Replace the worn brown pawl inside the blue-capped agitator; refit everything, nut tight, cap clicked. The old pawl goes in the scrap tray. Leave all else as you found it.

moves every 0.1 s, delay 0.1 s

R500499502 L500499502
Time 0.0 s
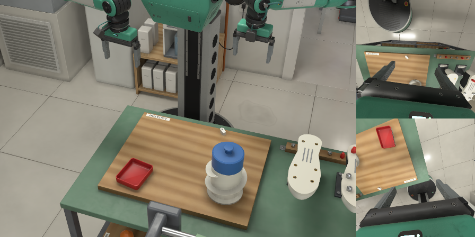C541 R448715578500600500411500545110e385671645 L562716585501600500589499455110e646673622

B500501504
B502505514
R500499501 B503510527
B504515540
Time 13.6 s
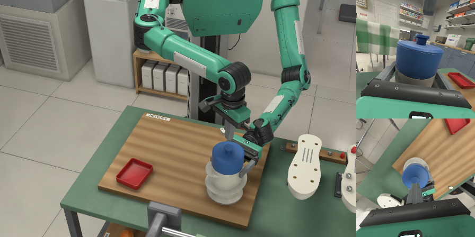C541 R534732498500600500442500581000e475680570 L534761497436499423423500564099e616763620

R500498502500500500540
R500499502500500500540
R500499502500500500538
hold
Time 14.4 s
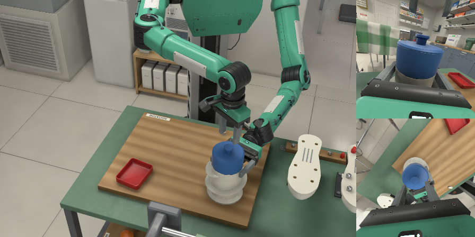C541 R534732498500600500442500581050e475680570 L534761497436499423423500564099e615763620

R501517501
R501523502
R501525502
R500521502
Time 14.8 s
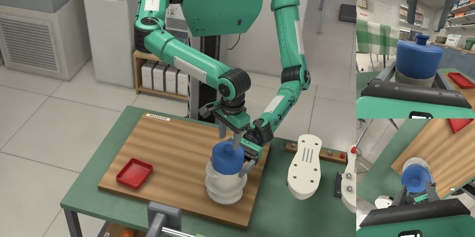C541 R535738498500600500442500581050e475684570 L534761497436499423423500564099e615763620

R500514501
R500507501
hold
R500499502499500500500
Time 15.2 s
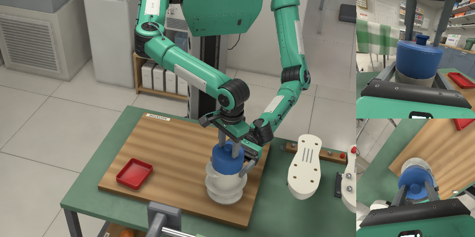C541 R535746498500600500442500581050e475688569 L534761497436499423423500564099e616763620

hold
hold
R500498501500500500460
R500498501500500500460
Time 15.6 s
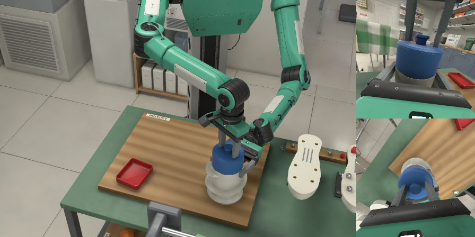C541 R535746498500600500442500581047e475687569 L534761497436499423423500564099e616763620

R500499502500500500464
hold
R500498502 L499499502
R500496502 L499500502
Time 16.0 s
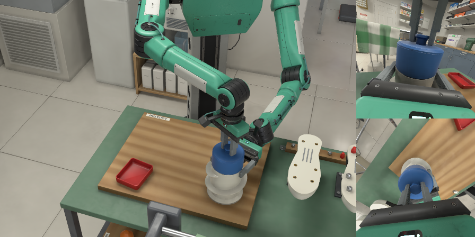C541 R535746498500600500442500581028e474687569 L534761497436499423423500564099e615763621

R500494501 L499502502
R500491501 L499503502
R500488501 L499504502
R500484501
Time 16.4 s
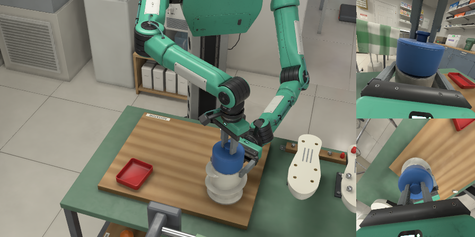C541 R535743498500600500442500581028e475686570 L534761497436499423423500564099e614764621

R500480501
R499478501 L499503502
R499479501
R500484501
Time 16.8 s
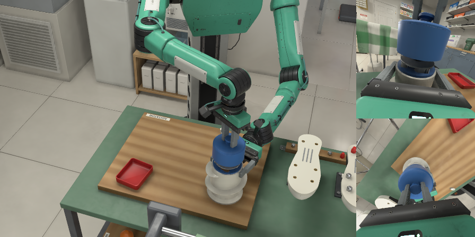C541 R535736498500600500442500581028e475683570 L534761497436499423423500564099e614764621

R500489501
hold
R499498501
hold
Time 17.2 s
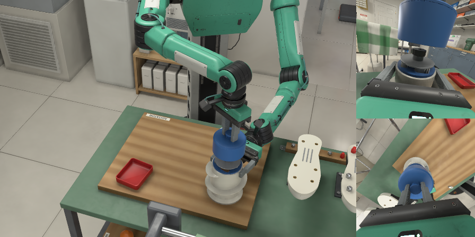C541 R535731498500600500442500581028e475680570 L534761497436499423423500564099e614764621

hold
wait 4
R495497510500507500500 L499501502
R490495522500515500500 L499500502
R483497537500524500500
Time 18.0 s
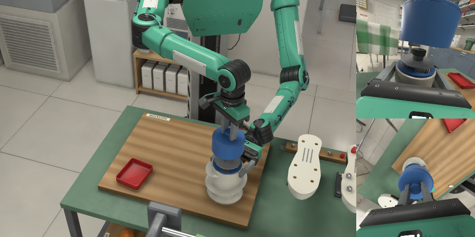C541 R534731501500600500448500585028e473680570 L534761497436499423423500564099e614764621

R478502548501532499500
R475507554501535499500
R475512555501536500500
R478523551501536500500
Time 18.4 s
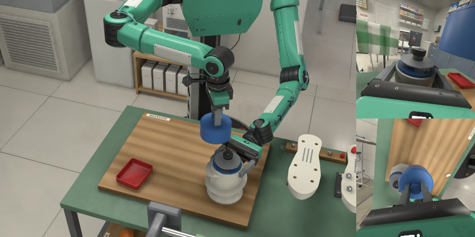C541 R525733521500600499492501600028e451680574 L534761497436499423423500564099e614764621

R481535544502536500500
R485547534502536500500e478519508
R490553525501535500500
R494556517500535500500
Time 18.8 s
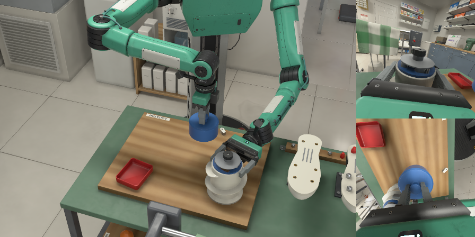C541 R517753538500600500550500587028e434688580 L534761497437499423423500563099e614764621

R496556511500534500500
R498549506500528500500
R499539503500520500500
R501527501500510500500
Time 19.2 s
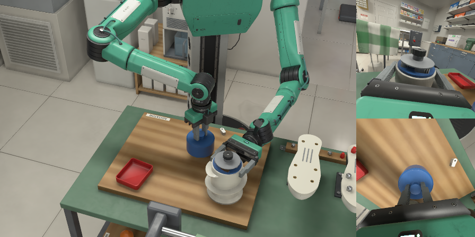C541 R516774541500600500580500559028e434699580 L534761497437499423423500564099e614764621

R501517501500503500500
R500508501
hold
hold
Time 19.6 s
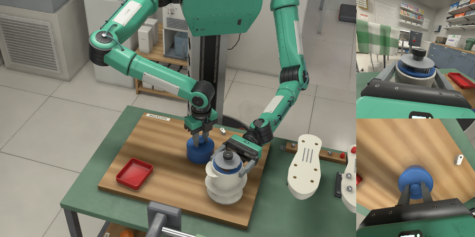C541 R516779541500600500582500557028e435701580 L534761497437499423423500563099e614764621

R500501501500500500518
hold
R500501501
hold
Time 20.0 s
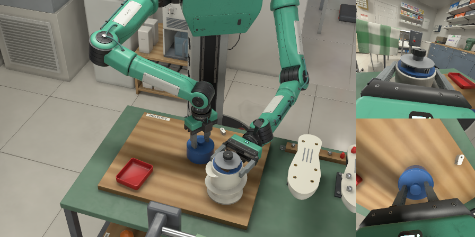C541 R516779541500600500582500557046e435701580 L534761497437499423423500563099e614764621

R500493501
R500482501
R502473498500505500500e501486498
R504471493500513500500e505484496
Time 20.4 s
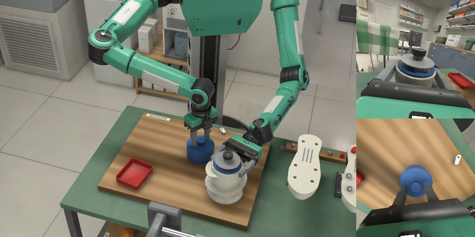C541 R516773541500600500584500555046e434698580 L534761497436499423423500564099e614764621

R507471484500526500500
R511470477500540500500
R514470472500548500500
R515472469500551500500
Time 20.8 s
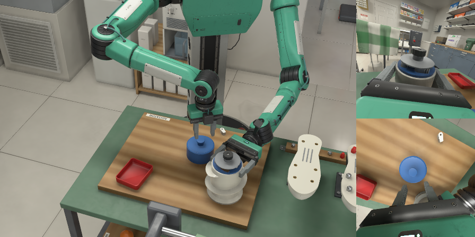C541 R520760531500600500600500504046e440693577 L534761497436499423423500564099e615764621

R515473468500552500500
R515474467500552500500
R516474466500552500500
R516476466500551500500
